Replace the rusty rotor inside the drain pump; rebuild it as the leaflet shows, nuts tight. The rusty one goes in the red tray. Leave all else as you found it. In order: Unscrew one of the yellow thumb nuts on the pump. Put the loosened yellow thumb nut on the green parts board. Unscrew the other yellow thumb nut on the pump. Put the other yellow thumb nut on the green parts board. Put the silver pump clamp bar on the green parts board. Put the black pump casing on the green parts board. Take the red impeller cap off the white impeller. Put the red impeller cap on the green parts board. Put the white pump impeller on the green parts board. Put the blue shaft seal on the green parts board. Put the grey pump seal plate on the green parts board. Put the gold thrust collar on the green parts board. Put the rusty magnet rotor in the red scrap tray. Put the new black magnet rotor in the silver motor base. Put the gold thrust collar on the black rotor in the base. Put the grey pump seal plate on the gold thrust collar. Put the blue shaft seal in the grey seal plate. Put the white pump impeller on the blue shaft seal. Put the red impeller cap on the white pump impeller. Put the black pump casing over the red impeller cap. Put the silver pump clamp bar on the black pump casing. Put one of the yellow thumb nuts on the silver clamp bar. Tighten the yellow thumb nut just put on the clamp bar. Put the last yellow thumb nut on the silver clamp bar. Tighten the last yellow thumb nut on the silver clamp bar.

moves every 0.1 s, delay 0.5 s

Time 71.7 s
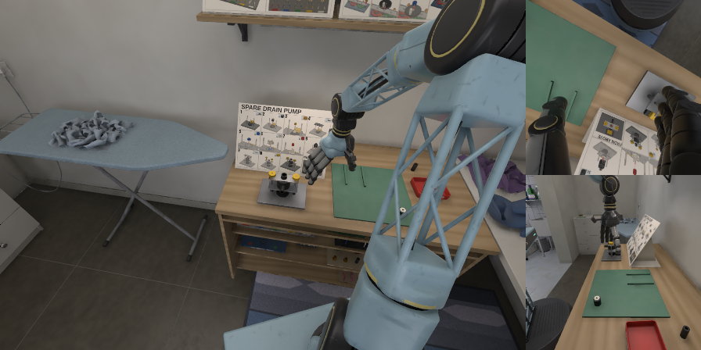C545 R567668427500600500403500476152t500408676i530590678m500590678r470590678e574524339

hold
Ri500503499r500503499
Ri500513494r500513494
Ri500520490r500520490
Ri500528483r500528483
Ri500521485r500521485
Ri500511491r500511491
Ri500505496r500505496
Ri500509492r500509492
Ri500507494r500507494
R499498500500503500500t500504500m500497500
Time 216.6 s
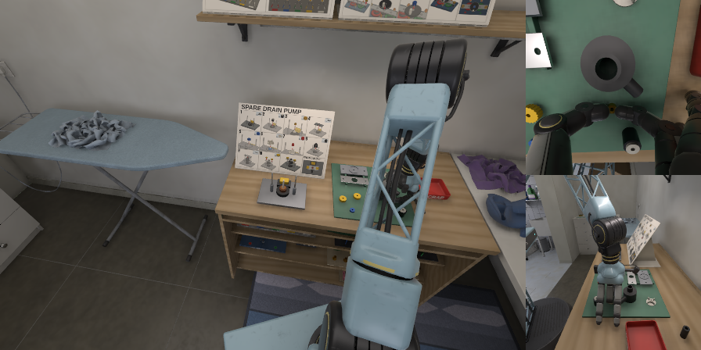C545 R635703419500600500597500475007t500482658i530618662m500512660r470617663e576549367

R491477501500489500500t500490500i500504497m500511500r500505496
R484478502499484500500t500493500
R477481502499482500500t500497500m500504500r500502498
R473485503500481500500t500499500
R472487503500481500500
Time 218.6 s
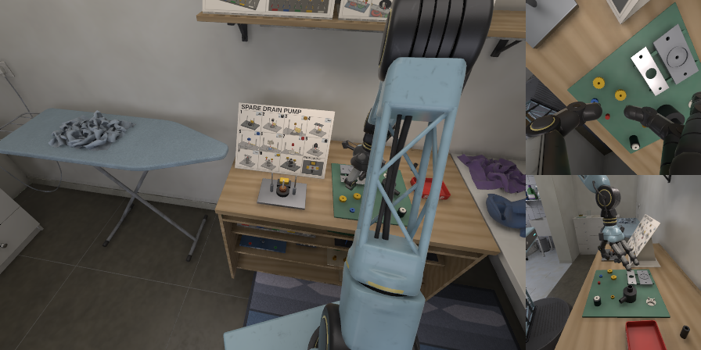C545 R595680424500600501575499566033t500471658i530625657m500527660r470624657e559528350

R471495502500482501500
R470495503500481500500
R470494504500481500500
R470494503500481500500
R471495503500481500500
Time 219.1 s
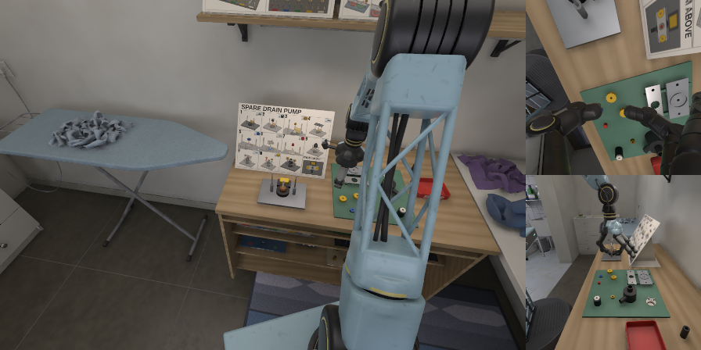C545 R578676425500600500544500590033t500471658i530625657m500527660r470624657e556525347

R470495503500481500500
R470495504499481501500
R470495503499481501500
R470496503500481500500
R469496503500481500500
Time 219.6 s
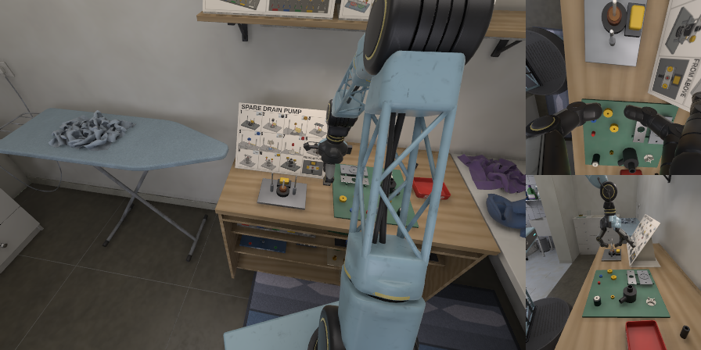C545 R564674427500600500514500599033t500471658i530625657m500527660r470624657e552523345

R469495503500481500500
R469496504500481501500
R469498504500482501500
R470500503500482500500
R472502503500482500500e499504505
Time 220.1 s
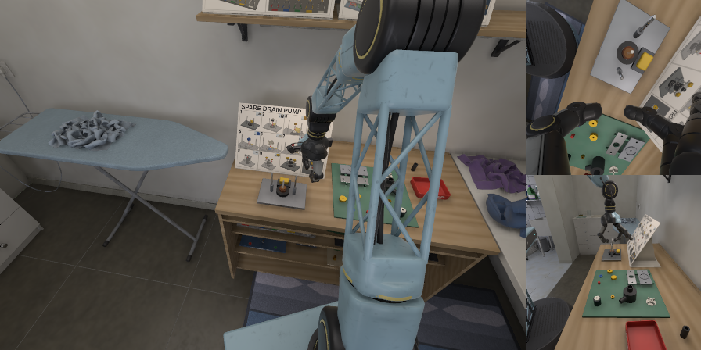C545 R546671429500600500474500597033t500471658i530625657m500527660r470624657e549523344

R480503502500485500500
R489505502500489501500
R495503501
hold
R500500499500500500500
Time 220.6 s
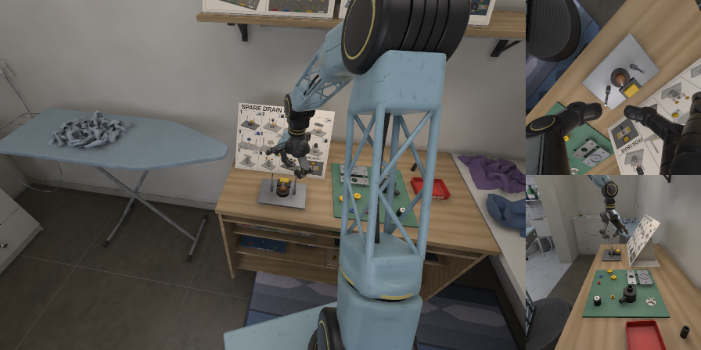C545 R529670430500600500442500582033t500471658i530625657m500527660r470624657e545524346

hold
R500501500
R500505500
R500511500
R500519500
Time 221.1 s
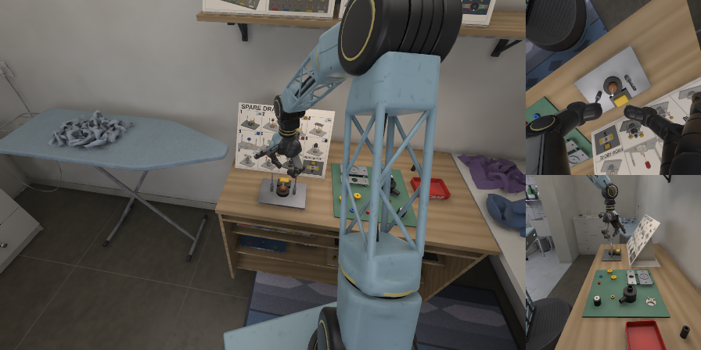C545 R523671431500600500429500571033t500471658i530625657m500527660r470624657e546525348

R500524500
R500527500
R500529500
R500529500
R500528499
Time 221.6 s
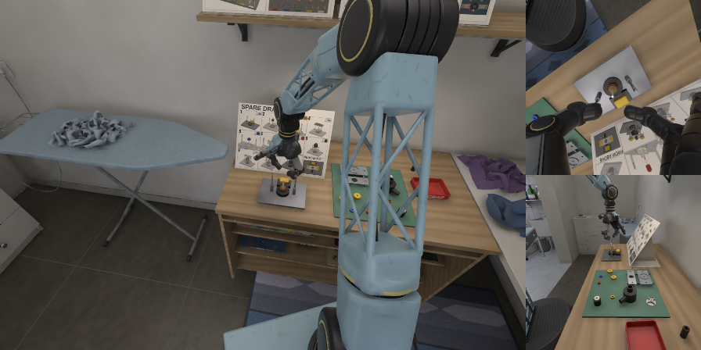C545 R523673431500600500429500571033t500471658i530625657m500527660r470624657e546526349

R500523499
R500517500
R500512500
R500508500
R500504500
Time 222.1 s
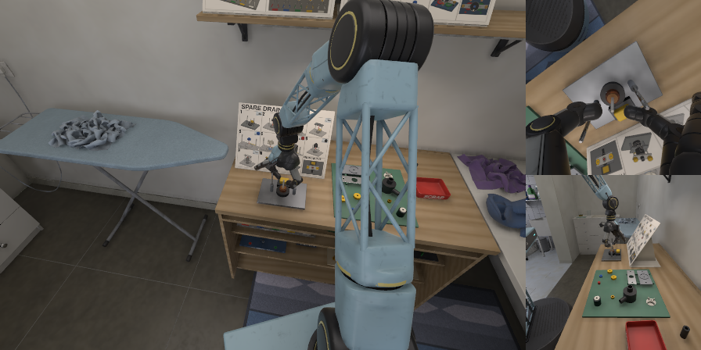C545 R523688431500600499429501571033t500471658i530625657m500527660r470624657e545533357

hold
hold
Rt500502500m500498500
Rt500505500m500495500
Rt500505500m500495500
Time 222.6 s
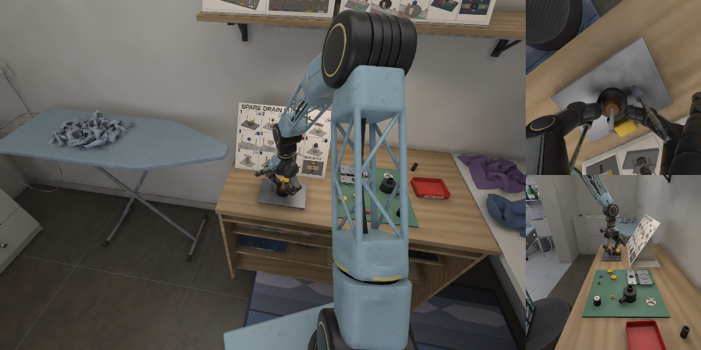C545 R523697431500600499429500571033t500471658i530625657m500527660r470624657e544537362

Rt500504500m500495500
Rt500503500m500495500
Rt500498500m500495500
Rt500500499i500499501m500498499
Rt500502498i500496504m500495497r500497503
Ri500493506r500496504
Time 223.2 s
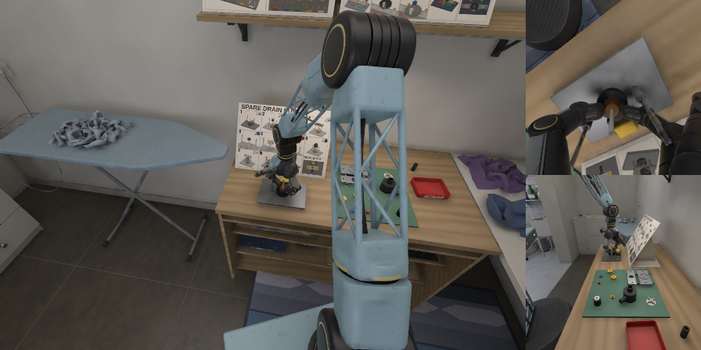C545 R523697431500600500429500571025t500474658i530625657m500522660r470624657e544538362

Rt500504498i500494505m500495498r500495504
Rt500505498r500492506
R500499499i500495504m500494497r500492506
R500497500t500506498i500494505m500493497r500494505
R500494500i500493505m500492497r500494505
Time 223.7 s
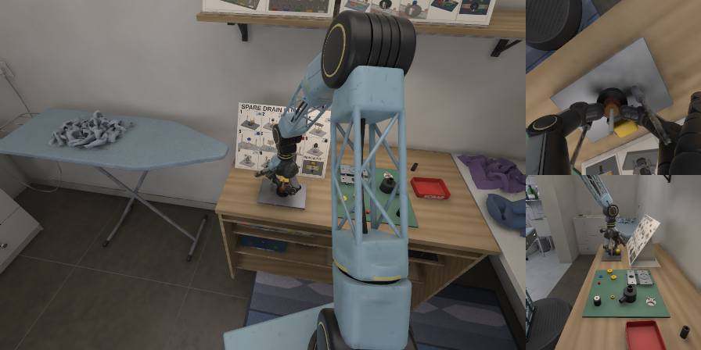C545 R523697431500600500429500571022t500474658i530623658m500519660r470623658e544538362

R500490500t500506497i500496503m500491496r500492505
R500484500t500507497m500490496r500494504
R500479500i500497502m500489495r500495503
R500473500t500508496m500488494r500494503
R501470500t500509496i500496502m500487494r500494503
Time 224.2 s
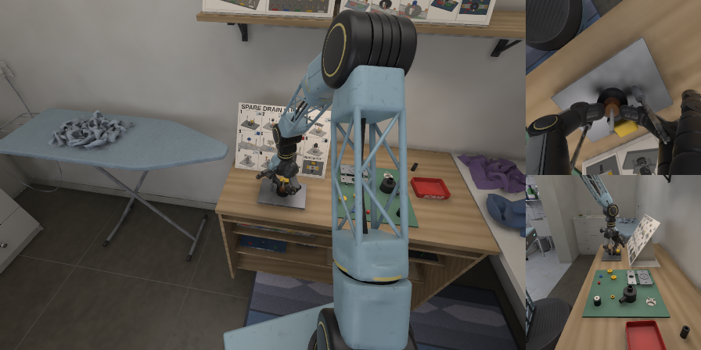C545 R523697431500600500429500571021t500475658i530616665m500519660r470614665e544537362

R500469500i500496502m500486493r500494503
R500472500i500495503r500494503
R500477500i500493504r500494503
R500484500
R500492501500500500500
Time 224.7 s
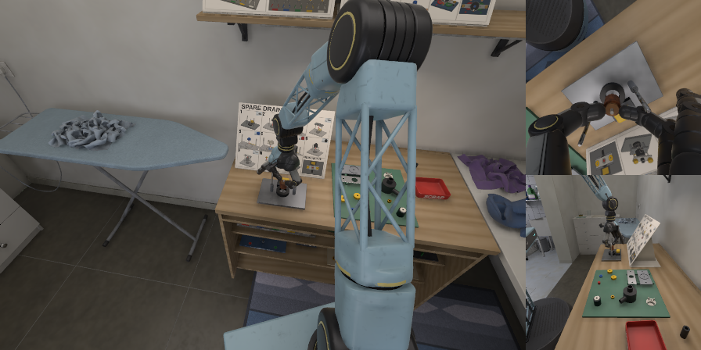C545 R523687431500600500429500571020t500476658i530609669m500519660r470605671e544532357

Rt500509495i500497501r500498501
R500500500
Ri500497501
R500499500i500496501
R500495500
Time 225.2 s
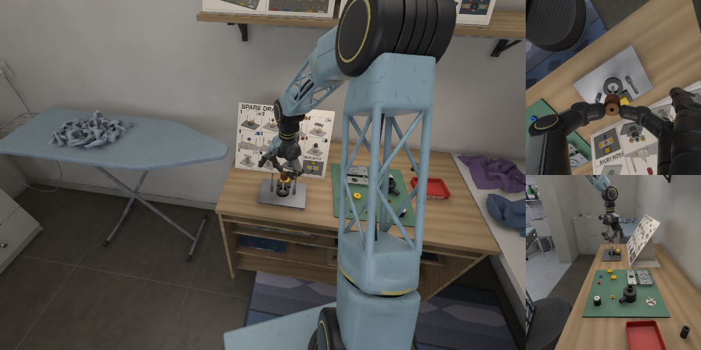C545 R523674431500600500429500571019t500476659i530601674m500519660r470596676e545526349

R502490500
R507484500500499500500
R515479500
R527478501500499500500
R538481501500498500500
R547487502500498500500
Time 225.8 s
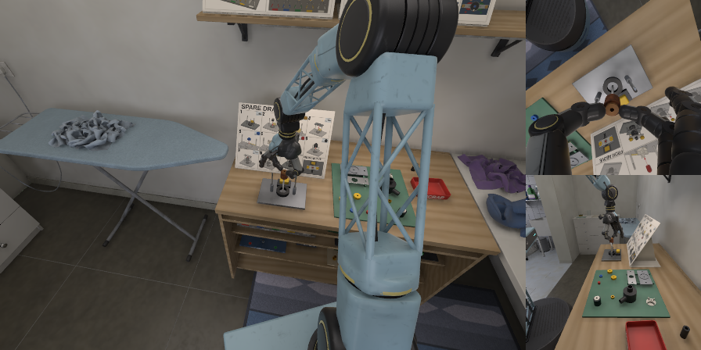C545 R523672431500600500429500571019t500476659i530594676m500519661r470595676e545526348

R552492502499498500500
R554497501499498500500
R554501501500498500500
R553503501500498500500
R553503502500498499500
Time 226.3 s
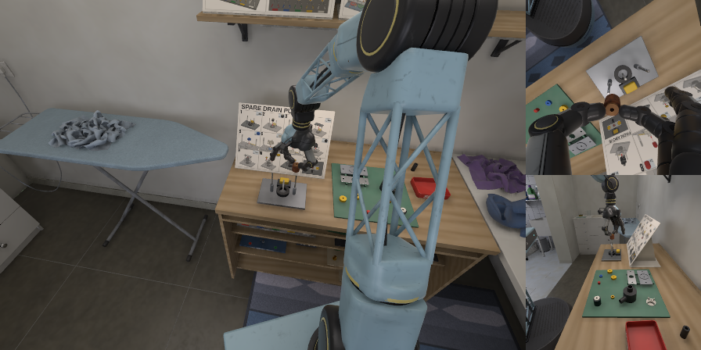C545 R536662431500600500427500569019t500476659i530594676m500519661r470595676e550522342

R553505502500498499500
R553506502500497500500
R553507501500497500500
R553508502500497499500
R552509501
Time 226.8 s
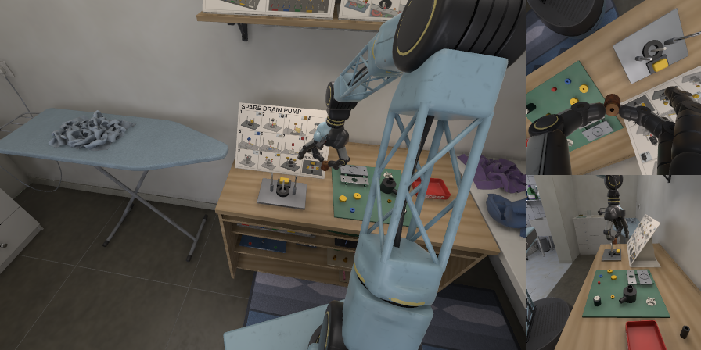C545 R565662432499600500425500566019t500476659i530594676m500519661r470595676e562522341

R552509502501498500500
R553509501501497500500
R553509501500497499500
R552510502500498499500
R552511502500498500500
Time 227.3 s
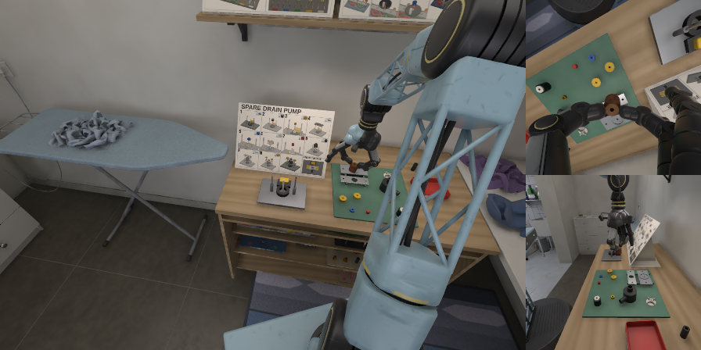C545 R593666433500600499421500562019t500476659i530594676m500519660r470595676e575526343

R553511501500497500500e532518502
R553510501501497499500e531519502
R552511501501498499500
R551511501501498499500
R552512501500498500500
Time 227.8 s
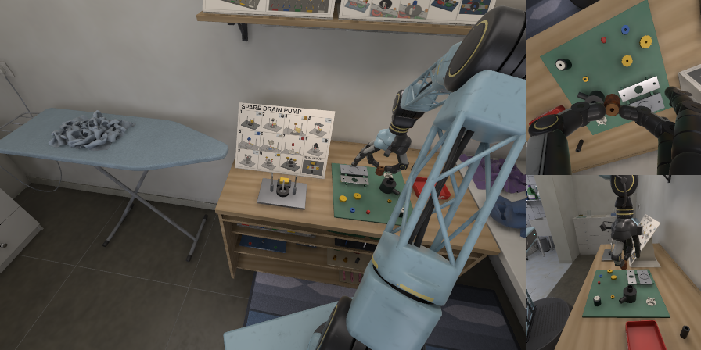C545 R622671434500600499419500558019t500476659i530594676m500519660r470595676e589534345

R552512501500498500500
R551513502501498499500
R549513502501498499500
R543513501500498499500
R536513501
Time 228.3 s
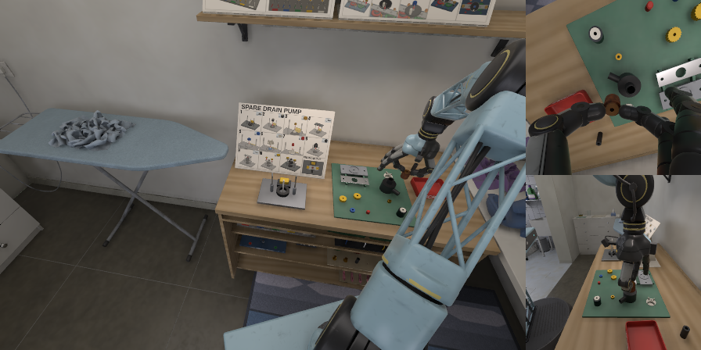C545 R650677435500600500416500554019t500476659i530594676m500519660r470595676e605545347

R524512501501499499500
R515510500
R507506500
hold
hold
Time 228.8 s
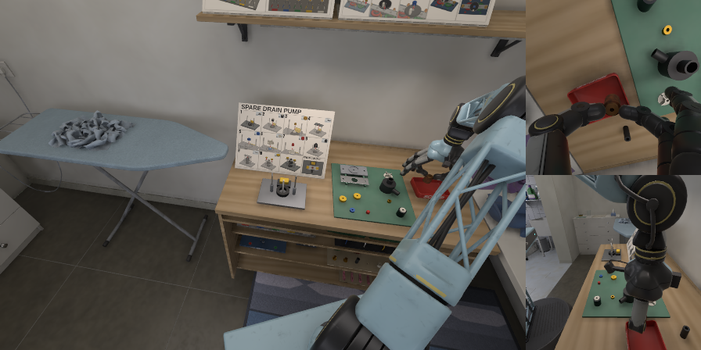C545 R675684436500600499414500551019t500476659i530594676m500519660r470595676e619560350

hold
R501504500
R502510500500499500500
R504516501
R505518501
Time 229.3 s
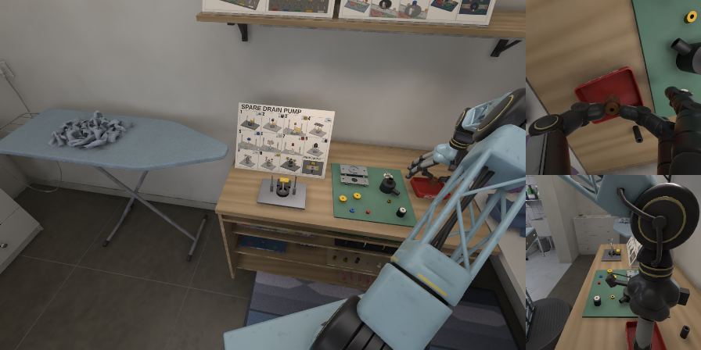C545 R681688436500600500414500550019t500476659i530594676m500519661r470595676e623566351

R503517500500499500500
R501514500
R500511500
R499507500
R499504500
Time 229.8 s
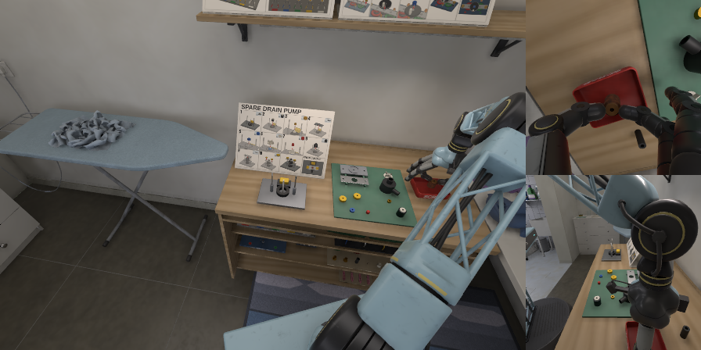C545 R683693436500600500413500550019t500476659i530594676m500519661r470595676e624569352

hold
hold
Rt500505498m500493497
Rt500500501m500499500
Rt500499500m500501500
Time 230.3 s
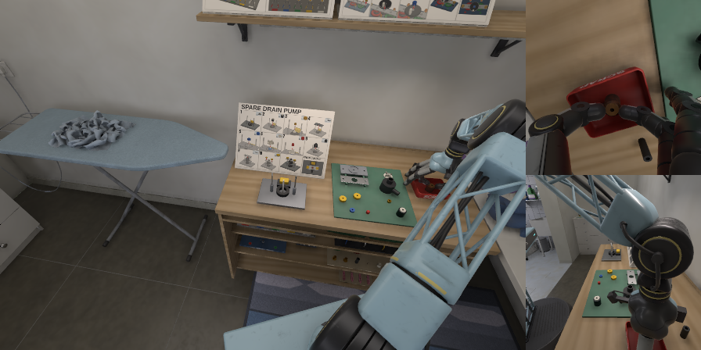C545 R683699436500600500413500549019t500476659i530594676m500519660r470595676e626573353

hold
Rt500498500m500502500
Rt500498500i500502499m500503500r500502499
Rt500494500i500506498m500506500r500505497
Rt500492500i500517491m500507500r500516491
Rt500496500i500520489r500517490
Rt500500499i500519488r500516490
Ri500514490r500513491
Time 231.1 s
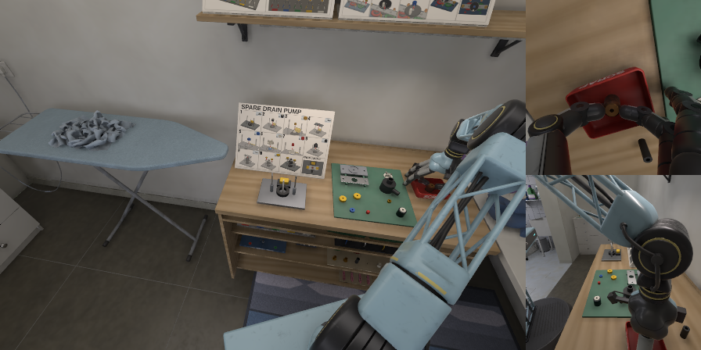C545 R683699436500600500413500549021t500475659i530594676m500520660r470595676e626573353

Ri500508493r500510492
R500497500i500505496r500508494
R500491500i500503497r500505496
R500483499
R499476499500501500500
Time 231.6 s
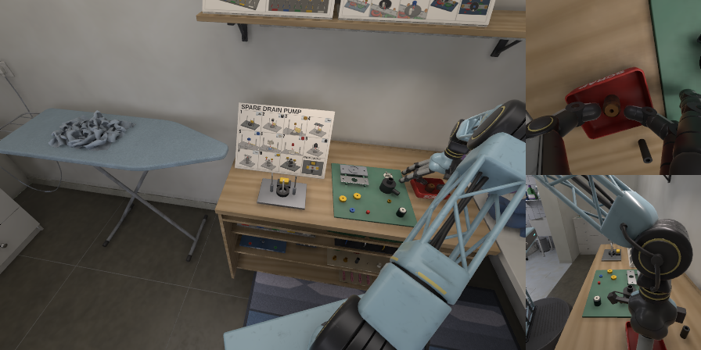C545 R683699436500600500413500549035t500469658i530616665m500527660r470612666e626574353

R493472495500502500500r500502498
R482473487500504500500
R472476479500505500500
R465483474499506501500
R462490472499506501500
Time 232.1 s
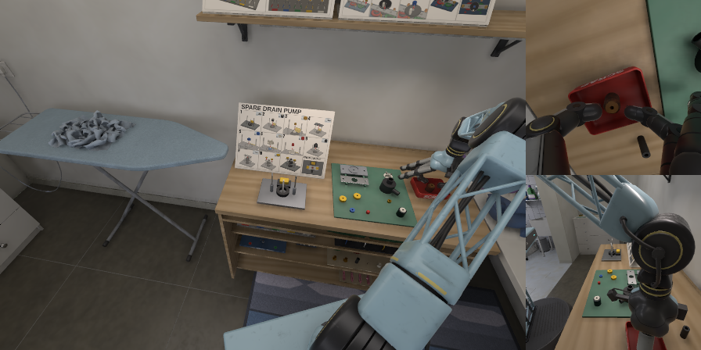C545 R683696436500600500413500549034t500470657i530624658m500527660r470623658e625572352

R461495471499507501500
R460497470500507500500
R460500470500507500500
R461504471499506501500
R464507473499506501500
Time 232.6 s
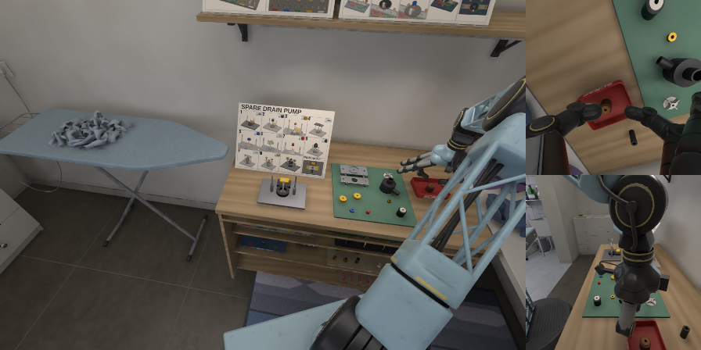C545 R672683428501600500417500555034t500470657i530625657m500527660r470622659e618554346

R469512477499505501500
R477515482499504501500
R486516489500503501500
R493514495
R497510498
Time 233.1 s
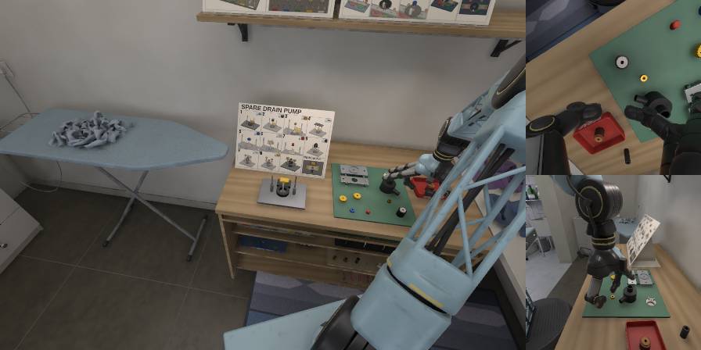C545 R653682414501600501424500564034t500470657i530625657m500527660r470622659e606538338

R499505500499500500500
hold
R500499500500500500500
hold
R499502499
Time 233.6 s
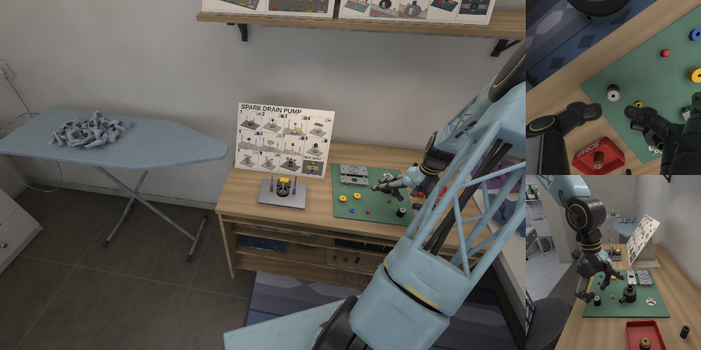C545 R641690404500600500429500570034t500470657i530625657m500527660r470622659e602535337

R496507497
R496511496
R497513497
R498512498
R499509499
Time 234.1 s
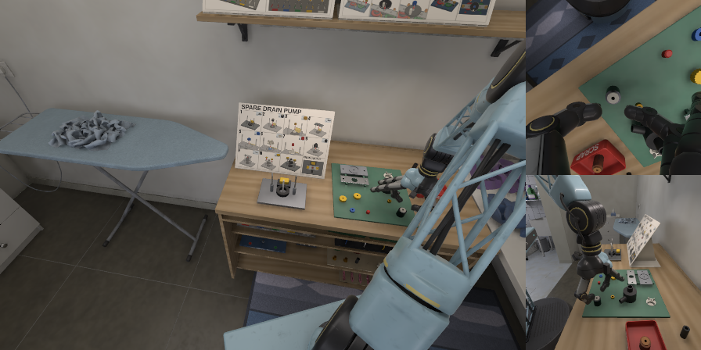C545 R641691404500600500429500570034t500470657i530625657m500527660r470622659e602536338

R500506500
hold
hold
hold
Rt500502501m500498500r500502498
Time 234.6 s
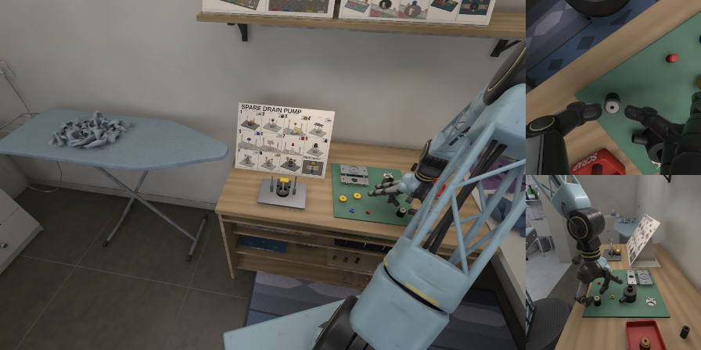C545 R639697403500600500429500570034t500470657i530625657m500527660r470622659e603538340

Rt500505501m500494500
Rt500505500
Rt500504500m500494500r500503497
Rt500503500m500494500
Rt500498500m500494500
Rt500500499m500497499
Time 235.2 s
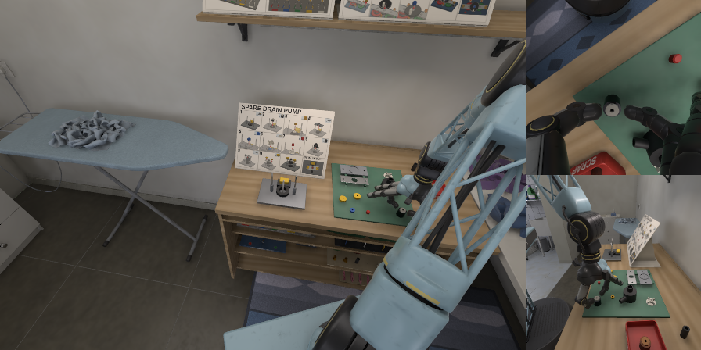C545 R639698403500600500429500570033t500471658i530625657m500527660r470622659e604539341

Rt500502498i500496504m500495497r500501499
Ri500493506m500497497r500499500
Rt500505498i500493506m500494497r500499501
Rt500505498m500493497r500499501
R500499500t500506498i500494504m500492497r500499500
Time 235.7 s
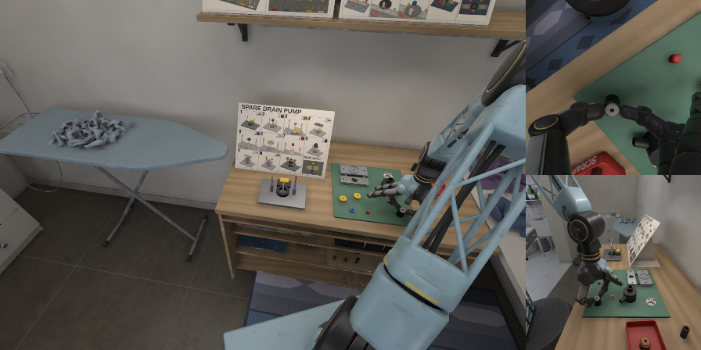C545 R639698403500600500429500570022t500474659i530625657m500519661r470621660e604539341

R500497500i500494504m500491496r500498502
R500494500t500506497i500493505r500497502
R500490499t500507497i500492505m500489495r500493505
R500486500i500492505m500488495
R500482500t500508496i500493504m500488494r500493504
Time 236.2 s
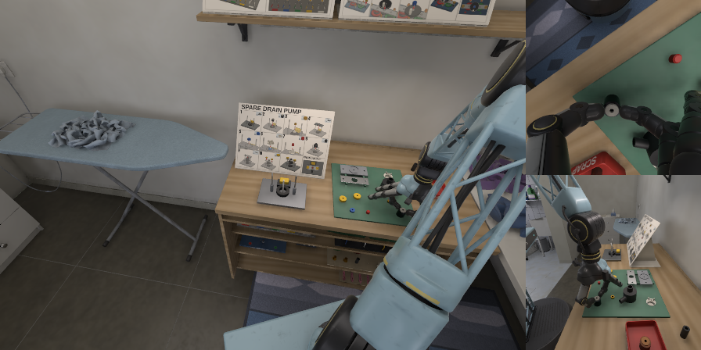C545 R639698403500600500429500570021t500474658i530618663m500519660r470618663e604539341

R500483500t500509496i500493504m500487494r500495503
R500486500i500493504m500486493r500494504
R500492500i500493503r500492504
hold
Rt500509495i500496502r500496502
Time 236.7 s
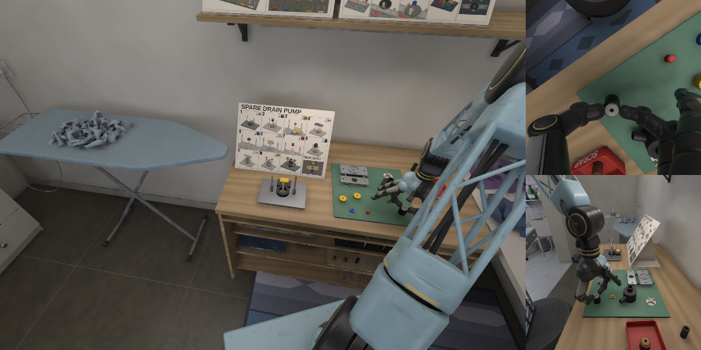C545 R639694403500600500429500570021t500475659i530606671m500519661r470610669e602537339

Rr500495502
R499499501
R495495501
R490490502
R481487504
R472486507
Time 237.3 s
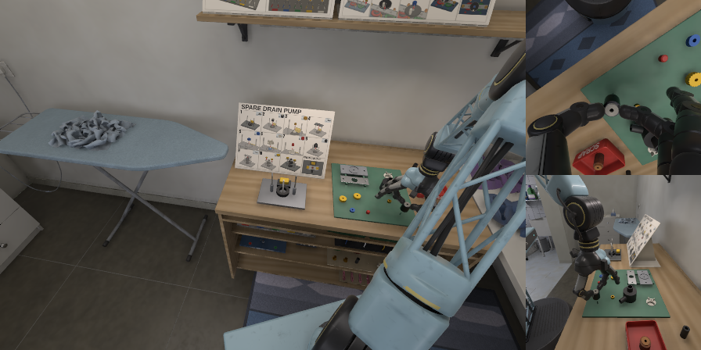C545 R639689403500600500429500570021t500475659i530596676m500519661r470599674e601534336

R463485509
R456484511
R452484511
R451485511
R451486512
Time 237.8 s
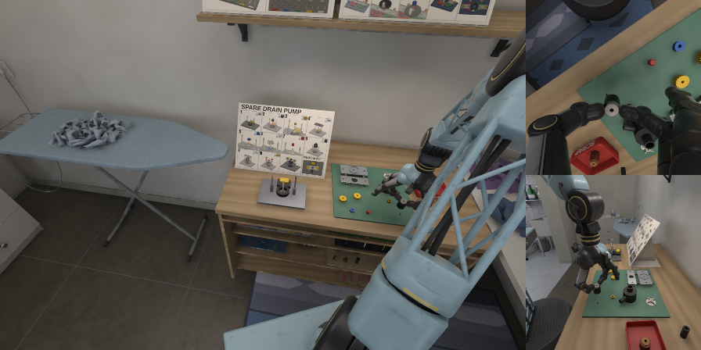C545 R633685404500600500429500570021t500475659i530595676m500519661r470595676e597531335

R451486512
R451487512
R451487512
R450488512
R450488512
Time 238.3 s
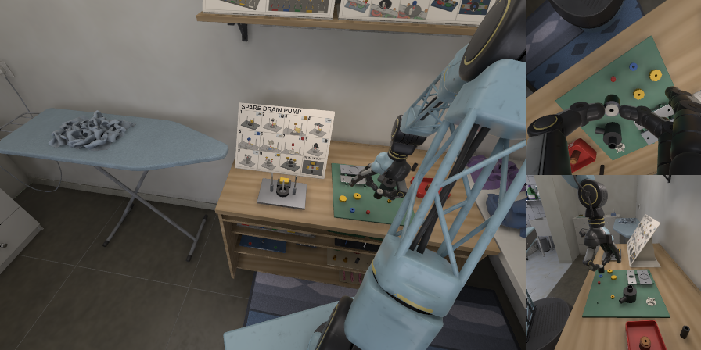C545 R612678409500600500429500570021t500475659i530595676m500519661r470595676e584524335

R450488512
R450489512
R450490512
R450491512
R450492512
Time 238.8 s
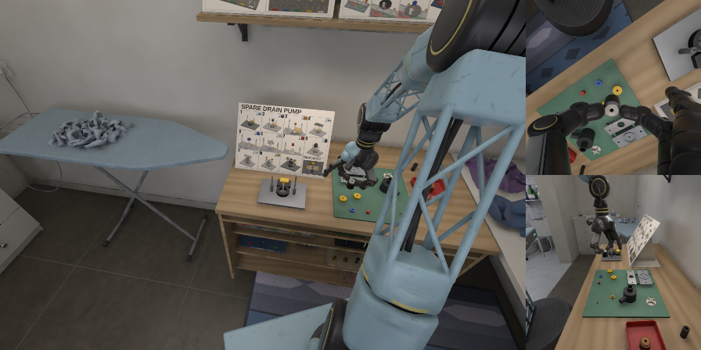C545 R582670416500600500429500571021t500475659i530595676m500519661r470595676e570520335

R450494512
R450496513
R450499513500500500500
R451505512
R456512510
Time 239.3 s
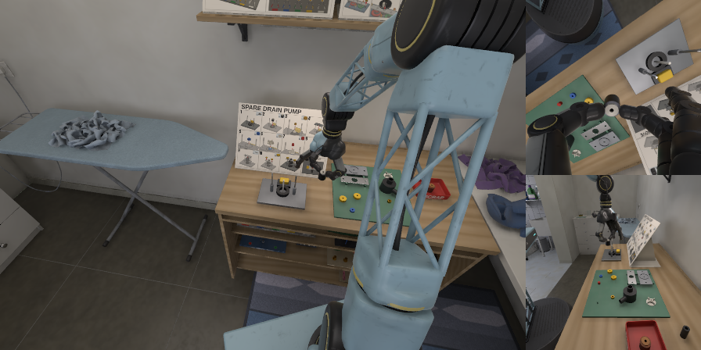C545 R555665423500600500429500571021t500475659i530595676m500519661r470595676e559519336

R470520507
R484524504
R495522501e501510514
R499516500
R501508499
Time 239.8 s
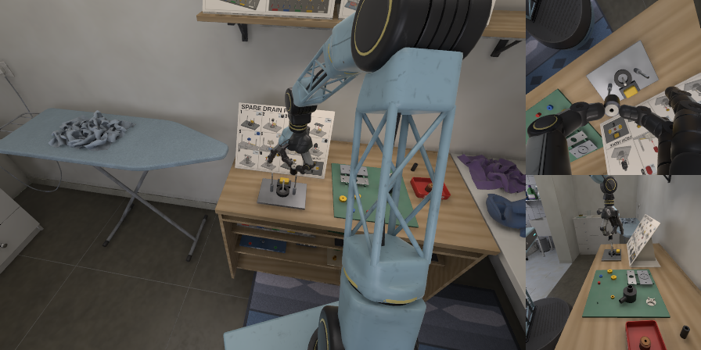C545 R529665430500600500429501571021t500475659i530595676m500519661r470595676e548521342

R500502500
hold
hold
R501501500
R501502500
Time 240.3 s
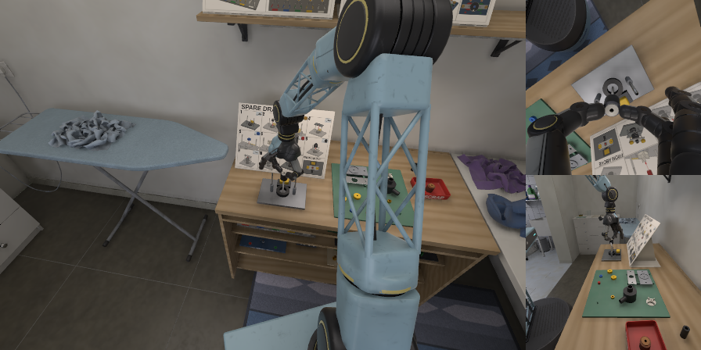C545 R523676431500600499429501571021t500475659i530595676m500519661r470595676e545527350

R500503500
R500503500
R500503500
R500503500
R500503500
R500503499
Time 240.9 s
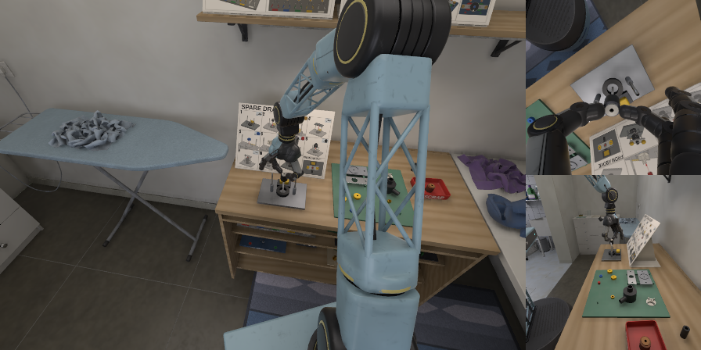C545 R523676431500600500429500571021t500475659i530595676m500519661r470595676e545527351

hold
hold
hold
R500505500
R500511500
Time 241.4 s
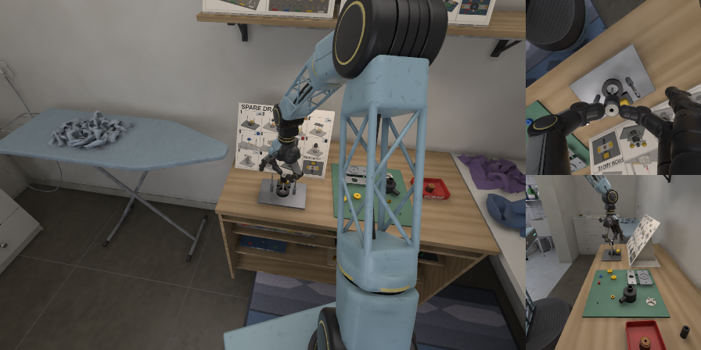C545 R523678431500600500429500571021t500475659i530595676m500519661r470595676e545528352

R500518500
R500521500
R500522500
R500522500
R500520499
R500517499
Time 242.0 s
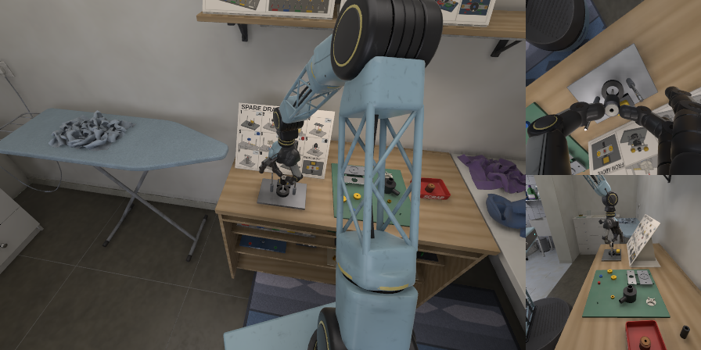C545 R523681431500600500429500571021t500475659i530595676m500519661r470595676e545529353

R500512500
R500509500
hold
hold
hold
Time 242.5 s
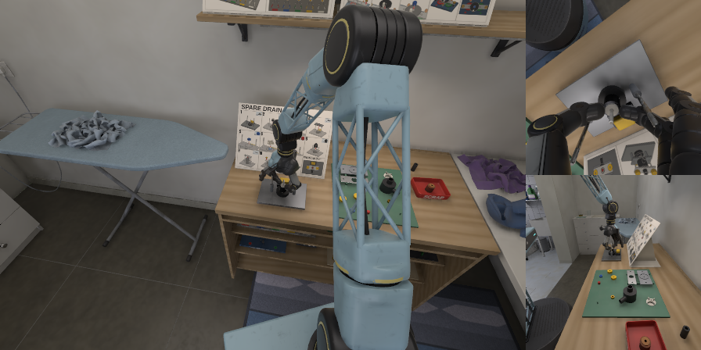C545 R523694431500600500429500571021t500475659i530595676m500519661r470595676e544535360

R500500500
Rt500507497m500490495
Rt500502499m500496499
Rt500499500m500501500
hold
Rt500498500m500502500
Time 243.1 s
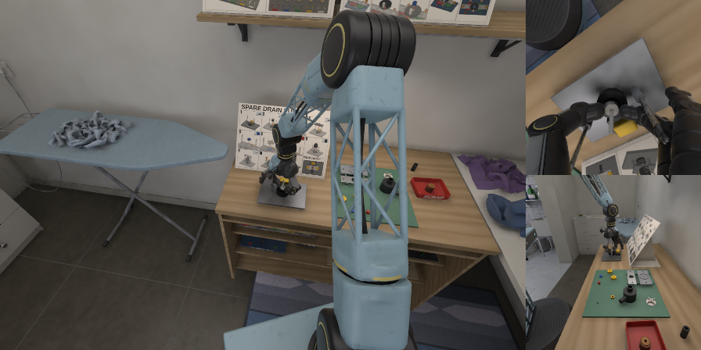C545 R523697431500600500429500571021t500475659i530595676m500519661r470595676e543537362

hold
Rt500496500m500504500
Rt500495500i500510495m500507500r500510495
Rt500497499i500517491m500506499r500519489
Rt500499499i500522486r500520488
Rt500501500r500518488
Rt500501500i500512490r500511492
Ri500508493r500507494
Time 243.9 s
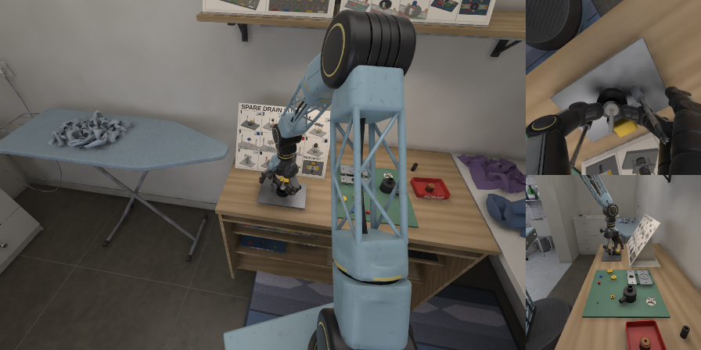C545 R523697431500600500429500571025t500473659i530595676m500521661r470595676e543537362

R500497500r500504496
R500494500i500503498
R500492500i500502499
R500492500
R500495500r500501500
